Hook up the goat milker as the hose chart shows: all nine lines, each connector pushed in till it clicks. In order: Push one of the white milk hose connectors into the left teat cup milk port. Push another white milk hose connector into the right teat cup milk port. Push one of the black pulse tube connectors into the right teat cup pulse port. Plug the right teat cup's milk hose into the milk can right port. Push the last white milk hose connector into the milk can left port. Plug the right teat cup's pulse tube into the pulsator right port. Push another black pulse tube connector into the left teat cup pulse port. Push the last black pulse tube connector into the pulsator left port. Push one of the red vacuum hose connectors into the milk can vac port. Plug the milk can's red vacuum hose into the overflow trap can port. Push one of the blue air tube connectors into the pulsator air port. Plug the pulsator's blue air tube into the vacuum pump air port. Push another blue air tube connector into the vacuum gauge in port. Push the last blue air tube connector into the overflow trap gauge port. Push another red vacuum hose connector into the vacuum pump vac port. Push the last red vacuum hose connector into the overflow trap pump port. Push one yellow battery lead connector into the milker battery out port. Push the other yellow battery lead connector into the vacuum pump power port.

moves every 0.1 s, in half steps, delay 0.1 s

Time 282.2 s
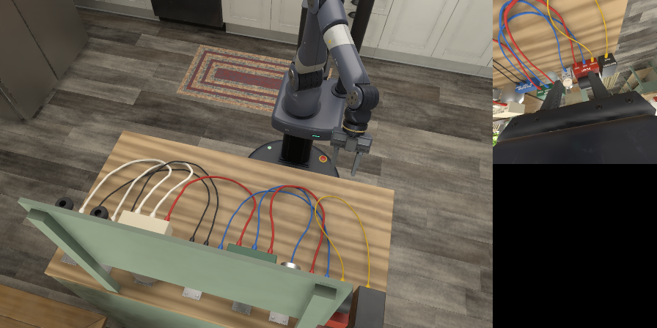C557 R569755406486584448597500474052e556679515

done
